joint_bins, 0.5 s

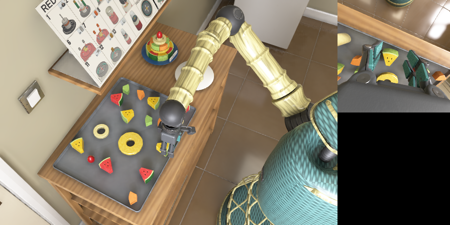R joints 126 29 78 112 -59 -85 86, 587 21 944, 0 -1 -100, 14 99 -1, 65. Torso joints 380. Camera 481 569 2036, 11 -53 -84, -97 -22 1

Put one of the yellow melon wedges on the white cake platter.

127 132 128 135 124 130 122 148 127
